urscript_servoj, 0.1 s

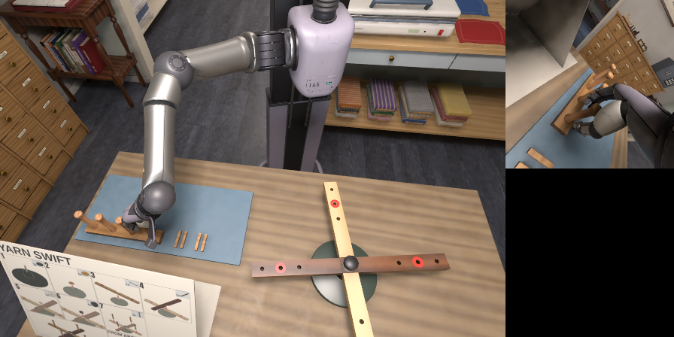R joints 124 60 26 71 -99 -77 114, 462 -544 86, 0 0 -100, -29 -96 0, 33, tips 13 16 104, 20 62 105, 5 62 105, -9 34 56. Torso joints 775. Base. Camera 771 -258 756, -56 3 -83, 11 99 -5
servoj([2.1650, 1.0525, 0.4531, 1.2328, -1.7216, -1.3519, 1.9869])
rq_move(150)
set_thumb([0.013, 0.016, 0.104])
set_index([0.020, 0.062, 0.105])
set_middle([0.005, 0.062, 0.105])
set_ring([-0.009, 0.034, 0.056])
set_torso([0.775])
set_base([0.000, 0.000, 0.0000])

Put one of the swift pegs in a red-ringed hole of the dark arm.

servoj([2.1588, 1.0546, 0.4540, 1.2348, -1.7235, -1.3455, 1.9914])
set_thumb([0.013, 0.016, 0.105])
set_index([0.019, 0.062, 0.105])
set_middle([0.005, 0.062, 0.106])
set_base([0.000, 0.000, -0.0006])
